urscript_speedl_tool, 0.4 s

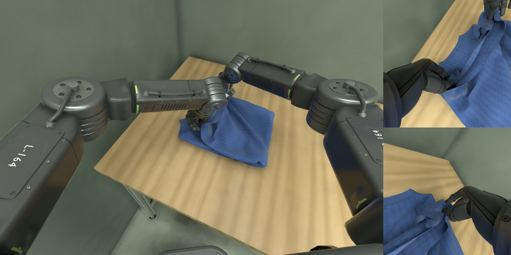R 127 506 596, 0 100 0, -10 0 99, 0, tips 15 41 102, 19 52 107, 2 41 103, -11 40 103, -24 42 92. L 42 506 410, 25 96 -12, 64 -26 -72, 0, tips 16 -43 101, 18 -53 107, 3 -41 102, -11 -40 102, -24 -43 92. Base. Head -6 52. Camera 575, 0 79 62, 100 0 0

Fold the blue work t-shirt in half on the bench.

speedl(in_tool([0.002, 0.001, 0.002, 0.00, 0.00, 0.00]), a=5) # right
rq_move(255) # right
set_thumb([0.000, 0.000, 0.000]) # right
set_index([0.000, 0.000, 0.000]) # right
set_middle([0.000, 0.000, 0.000]) # right
set_ring([0.000, 0.000, 0.000]) # right
set_little([0.000, 0.000, 0.000]) # right
speedl(in_tool([-0.002, -0.002, 0.002, 0.00, 0.00, 0.00]), a=5) # left
rq_move(255) # left
set_thumb([0.000, 0.000, 0.000]) # left
set_index([0.000, 0.000, 0.000]) # left
set_middle([0.000, 0.000, 0.000]) # left
set_ring([0.000, 0.000, 0.000]) # left
set_little([0.000, 0.000, 0.000]) # left
set_base([0.000, 0.000, 0.000])
set_head([0.00, 0.00])
